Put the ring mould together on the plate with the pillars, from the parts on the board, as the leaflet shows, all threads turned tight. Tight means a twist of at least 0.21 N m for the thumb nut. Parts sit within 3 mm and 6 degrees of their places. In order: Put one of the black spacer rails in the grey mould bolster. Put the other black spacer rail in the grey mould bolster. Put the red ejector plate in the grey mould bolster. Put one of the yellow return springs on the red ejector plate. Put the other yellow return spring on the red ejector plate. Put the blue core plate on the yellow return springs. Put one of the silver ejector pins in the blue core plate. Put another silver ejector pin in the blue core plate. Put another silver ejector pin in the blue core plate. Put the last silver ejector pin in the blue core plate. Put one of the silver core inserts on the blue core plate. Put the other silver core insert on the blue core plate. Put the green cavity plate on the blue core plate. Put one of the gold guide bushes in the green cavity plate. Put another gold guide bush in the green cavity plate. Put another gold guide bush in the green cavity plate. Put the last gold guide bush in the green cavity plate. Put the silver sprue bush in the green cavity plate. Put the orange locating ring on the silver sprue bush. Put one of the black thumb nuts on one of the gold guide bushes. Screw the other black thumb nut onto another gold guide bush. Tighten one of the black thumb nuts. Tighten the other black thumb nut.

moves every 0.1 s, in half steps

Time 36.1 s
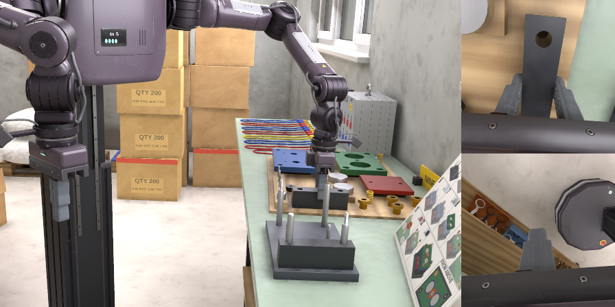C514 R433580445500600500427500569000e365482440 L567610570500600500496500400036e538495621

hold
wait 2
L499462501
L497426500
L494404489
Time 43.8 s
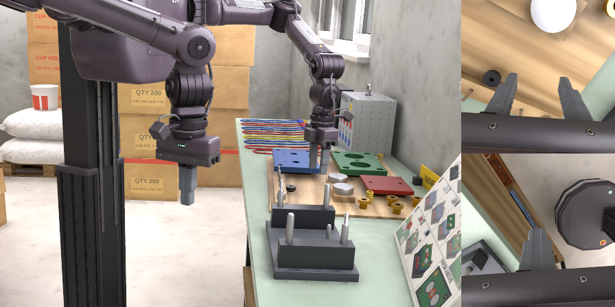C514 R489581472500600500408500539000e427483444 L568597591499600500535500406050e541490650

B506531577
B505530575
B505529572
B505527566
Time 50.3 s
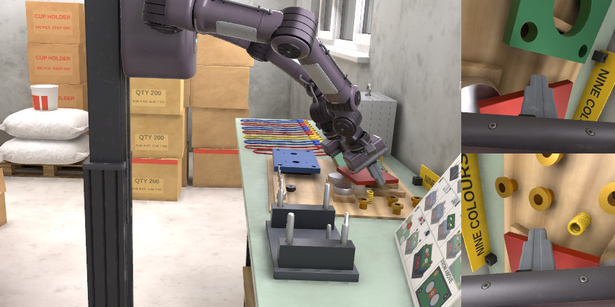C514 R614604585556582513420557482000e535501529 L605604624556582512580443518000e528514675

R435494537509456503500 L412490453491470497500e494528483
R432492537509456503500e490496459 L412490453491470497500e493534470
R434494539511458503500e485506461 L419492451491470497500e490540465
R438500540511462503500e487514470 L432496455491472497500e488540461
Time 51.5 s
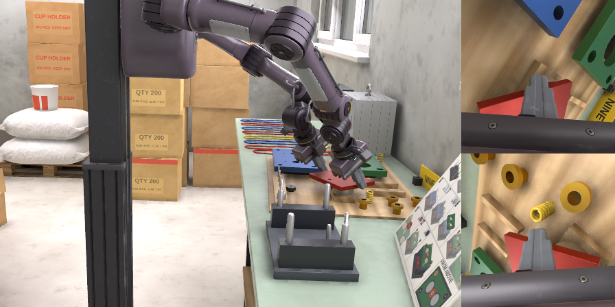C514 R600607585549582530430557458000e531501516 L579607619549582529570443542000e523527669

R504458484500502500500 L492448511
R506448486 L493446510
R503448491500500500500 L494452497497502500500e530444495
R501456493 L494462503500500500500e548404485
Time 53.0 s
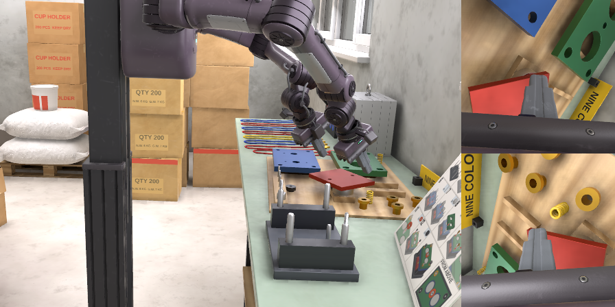C514 R602595581550582529429557458000e530494510 L578595621550582529570443542000e530512669

B501493475
B501489459
R499500493 B502487452
B501489456
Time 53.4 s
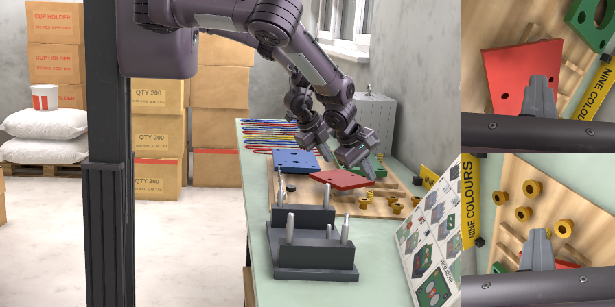C514 R600595561552582523425557466000e520494498 L580595603552582523575443534000e537512656

B501492471
hold
hold
hold
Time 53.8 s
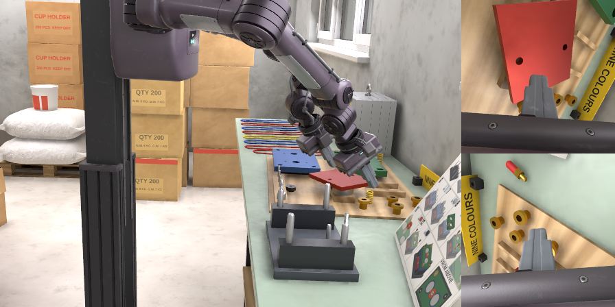C514 R597595551554582521424558470000e515494492 L580594593554582521576443530000e540512649

hold
hold
L496498493
hold
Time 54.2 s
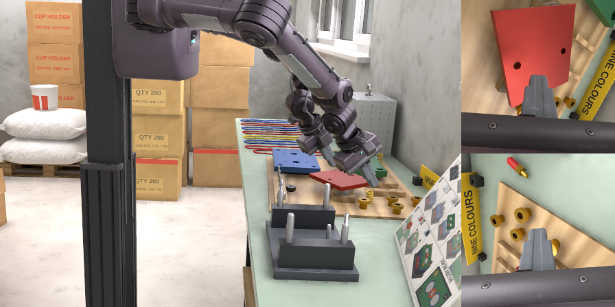C514 R598595551553582521424557470000e515494492 L581595594554582520576443530000e540512649

hold
hold
R480506526492496517500 L512506534493496513500e505480532
R462516547483490534500 L526512562486494526500e504468568
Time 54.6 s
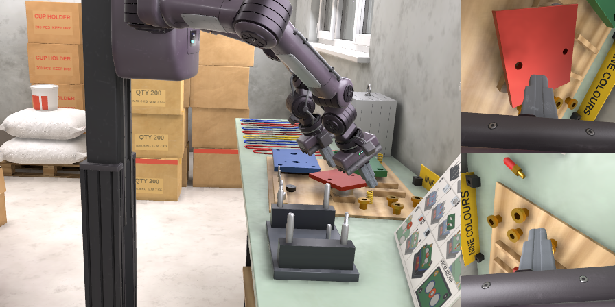C514 R596596552549585520422553468000e517494494 L581595596550584520578446532000e541511652

R453518566476488544500 L538512582482492533500
R446520570474486550500 L539516589482490536500
R443518570475486551500 L538516587481490537500
R443514567476488547500 L535514582481490537500
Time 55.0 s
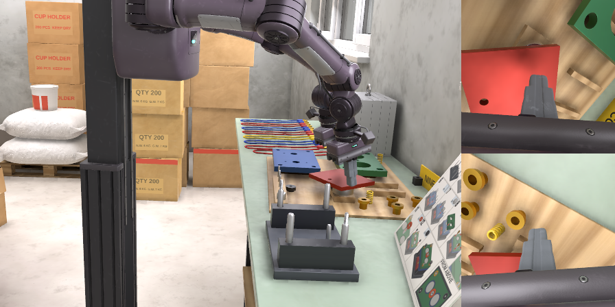C514 R586600567515599507413516453000e527494518 L590599614525596510586473543000e539507668

R451508561485492530500 L537512568482490536500
R462504556493498513500 L540512551485492536500e514492452
R468502550499500504500 L540506505488494524500e525490415
R468502555 L541498456e522498389
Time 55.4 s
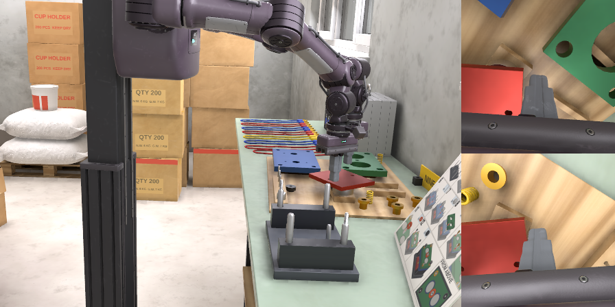C514 R577602580500600500414500449000e529496534 L600602625500600499586500550000e540506662

R471502553 L532500436e511508377
R475500548 L523500439503500500500e497508366
R481500537 L514500455501500499500e490514376
R487498519 L508492474e489510422
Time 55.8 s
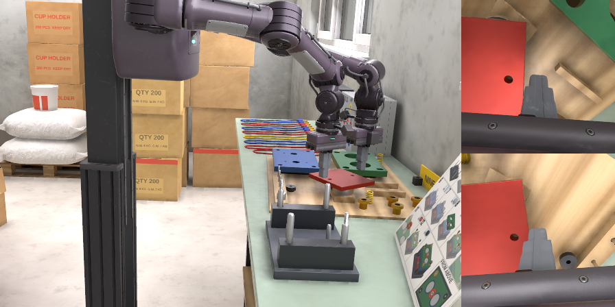C514 R572603591500600500414500449000e529498541 L607603612500600499586501550000e541507637

Le494506469
L493496504
hold
hold
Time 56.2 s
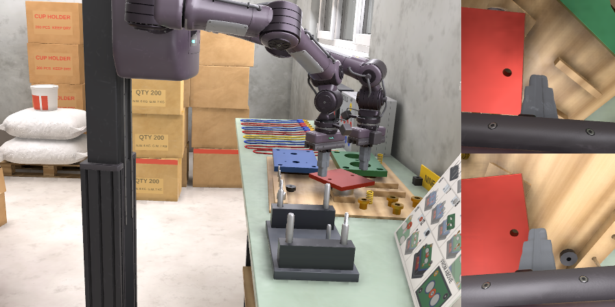C514 R572602591500600500414500449000e529498541 L607602611500600499586500551000e540508634

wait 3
R497498497
hold
R497498497
hold
hold
R494514500 L484510502
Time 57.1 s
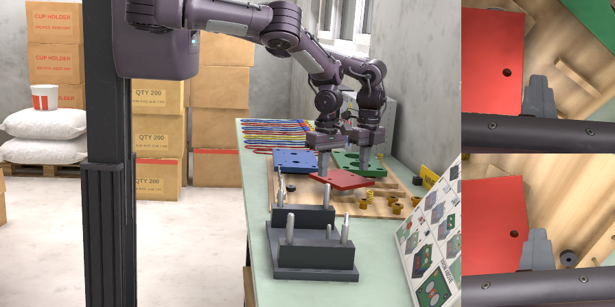C514 R572602591500600500414500449000e529498541 L607602611500600499586500551000e540508634

R492526500 L479524502500498500500
R493528501500498500500 L479528502e494516492
R500522500 L484522502e491514480
R506512503500500497500 L482510496499500501500e496508487
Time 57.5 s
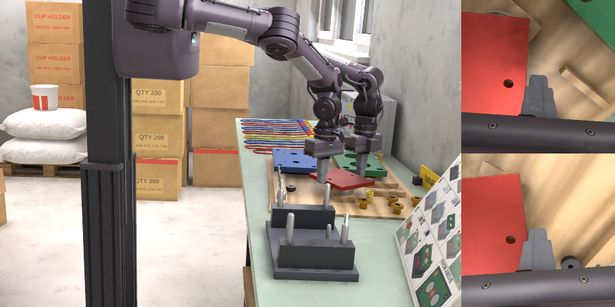C514 R572607591500600500414500449000e528501543 L606608611500600499586500551000e539510634

R510504507503500494500 L474500492e503504508
R516498510 L472496492499500504500e503496514
R520498511503500494500 L467496488497502506500e504498510
R521498513 L469498483496502507500
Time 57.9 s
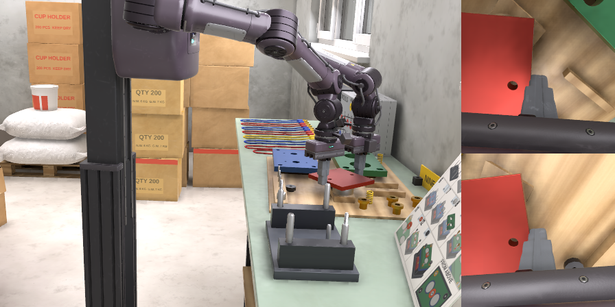C514 R573609592501600499414500449000e528502545 L604608611500600499586500552000e540510638

hold
hold
hold
R519472513507502496500 L469476481496504510500
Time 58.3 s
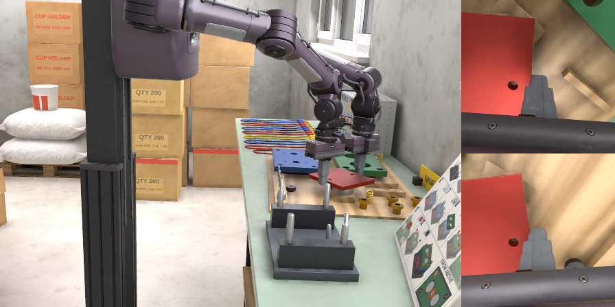C514 R573609592501600499414500448000e528502546 L604608611500600499585500552000e540510638

R517446511506502497500 L467452479496504513500
R514428506506502497500 L464440473
R506424497506502497500 L456438465494504511500
R493428479506504494500e507450450 L446438444494508511500e506464497
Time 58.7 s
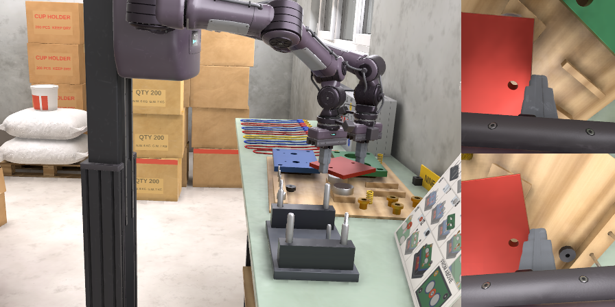C514 R572598591497600499414497449000e529495541 L603597610498600499585502552000e542503644

R483432463507508493500 L437442424496512510500e504454487
R478436454507510493500 L431446413496512510500e504450479
R478438451506510491500 L431450413494512509500e501452476
R481444459504510493500 L434456421494512509500e498464473
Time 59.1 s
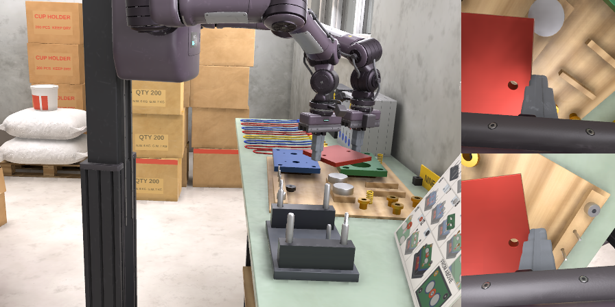C514 R563586579497600499411497454000e528486523 L596586597497600499589503546000e544492643

R490452473504508493500 L440462436496510510500e500474466
R501470490 L451480458e497492472
R517480505506504491500 L466492475e498500479
hold
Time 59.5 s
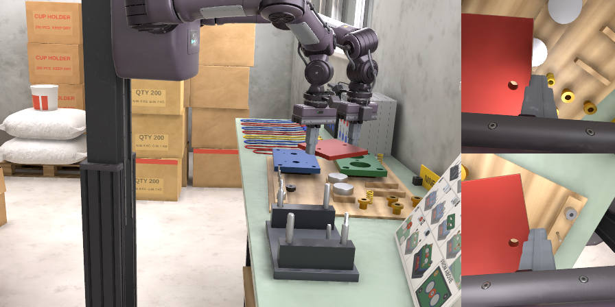C514 R559581573496600499410496457000e527483516 L592581590497600500590503544000e543487641

hold
L469498483494504509500
L467498482
B500499498
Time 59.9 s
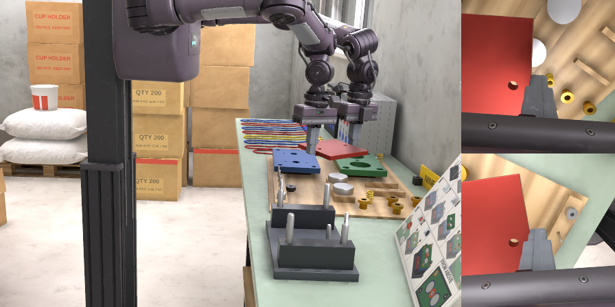C514 R559581574496600499410496457000e527483516 L592581590497600499590503544000e543487641

B500499496
B501498493
B501497491
B501496489
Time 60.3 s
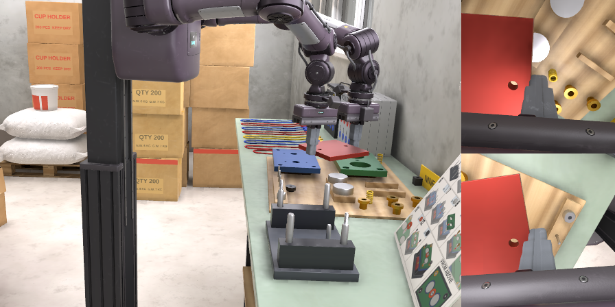C514 R559581571496600499409496459000e525483513 L592581587497600499591503542000e544487638

B501496487
B502496485
B502495484
B502495484
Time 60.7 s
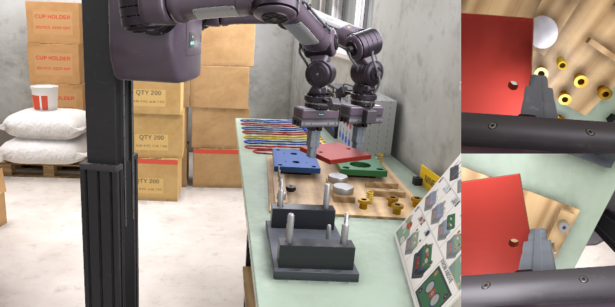C514 R558581565496600499407496462000e522483508 L592581579497600500592503539000e547487632

B502495484
B502495483
B501495484
B501496486
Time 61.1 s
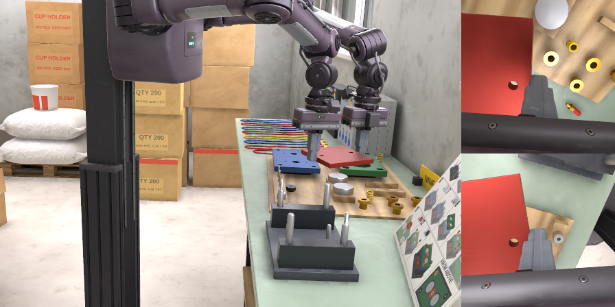C514 R557581556496600499405496468000e518483502 L591581568497600500594503533000e549487624

B501497487
B501497489
B501497491
B501498494
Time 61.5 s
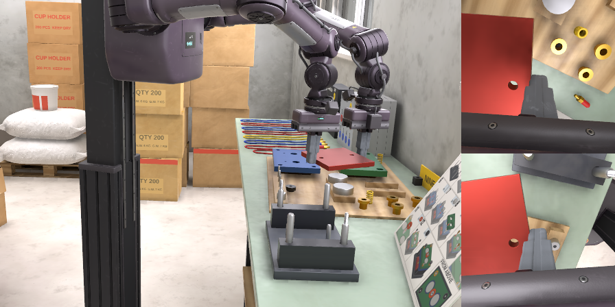C514 R556581550496600500404496471000e515483498 L591581562497600500595503530000e550487619

B501499496
hold
B500499498
B500499496
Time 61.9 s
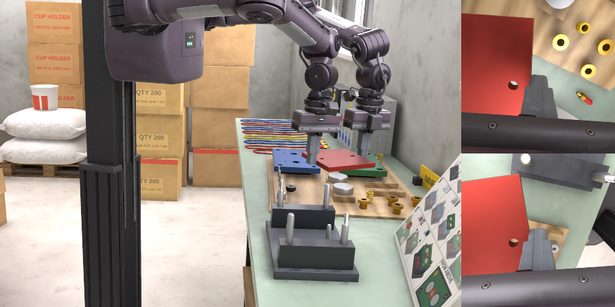C514 R556581549496600500404496472000e514483497 L591581560497600500596503529000e551487618

B500498493
B501497491
B501496489
B502496486
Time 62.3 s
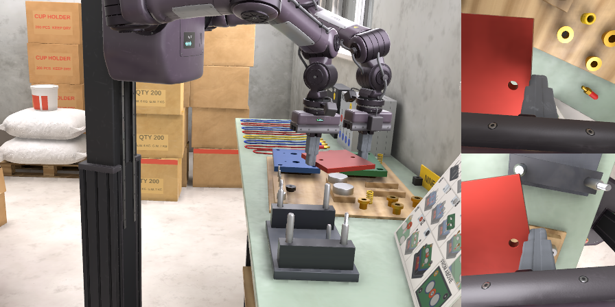C514 R555581545496600500403496474000e512483494 L590581555497600500596503527000e551487614

B502496485
B502495484
B501495484
B501495484
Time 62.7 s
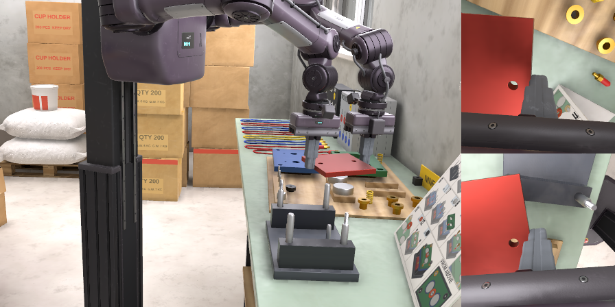C514 R553581537496600500402496479000e507483488 L588581546497600500597503522000e553487607

B502495484
B502495484
B501496485
B501497487
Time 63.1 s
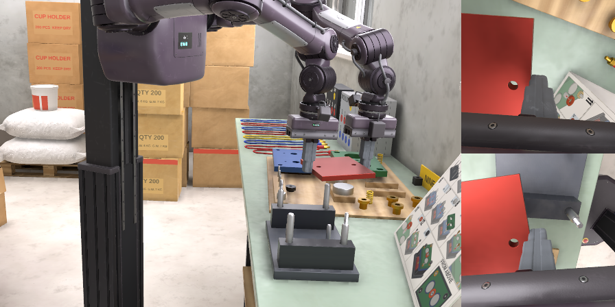C514 R550581531496600500401496483000e503483483 L586581538497600500598503518000e553487599

B501497490
B501497492
B501498494
hold
